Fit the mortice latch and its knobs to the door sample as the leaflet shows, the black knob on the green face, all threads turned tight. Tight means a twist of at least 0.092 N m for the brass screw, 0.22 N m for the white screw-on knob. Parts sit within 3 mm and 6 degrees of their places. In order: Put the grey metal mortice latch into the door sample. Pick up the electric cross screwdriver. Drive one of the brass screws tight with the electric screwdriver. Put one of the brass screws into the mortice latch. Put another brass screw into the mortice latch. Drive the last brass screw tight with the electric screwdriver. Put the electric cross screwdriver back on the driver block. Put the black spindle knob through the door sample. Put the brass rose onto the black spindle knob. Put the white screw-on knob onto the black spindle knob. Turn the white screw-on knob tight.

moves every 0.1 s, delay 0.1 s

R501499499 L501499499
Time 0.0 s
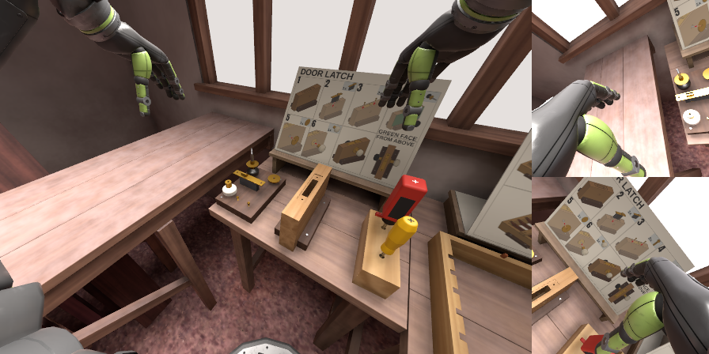C540 R561528329501600500522500598096t515488623i521606624m504606625r487607622l472604602e609514261 L445530351500600500478500402096t515512623i521394624m504394625r487393622l472396602e392529290 E512539

R501497499 L501497499
R500492498e500493500 L501492499e500493500
R500485498e501486500 L500485498e499486499
R500479498e500480500 L500479498e500481500
R501476499e499478500 L501475498e502478501
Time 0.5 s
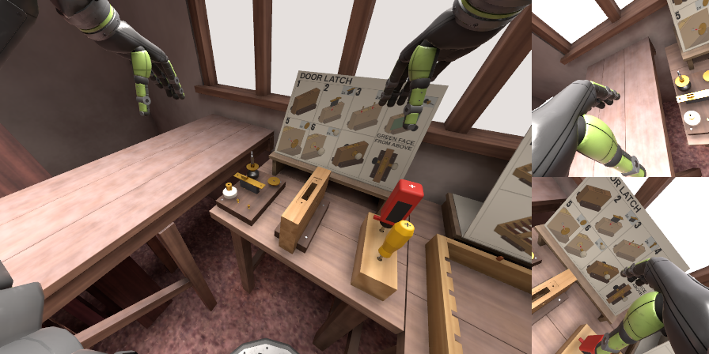C540 R561527329501600500522500598096t515488623i521606624m504606625r487607622l472604602e609515261 L445530351500600500478500402096t515512623i521394624m504394625r487393622l472396602e392529290 E512539

R501474499e498477500 L501473499e502477501
R501477499e499479500 L501476499e501478500
R501479498e500481500 L501478499e500480500
R501480498e500481500 L501479498e500481500
R501481499e501482500 L500481498e499482500
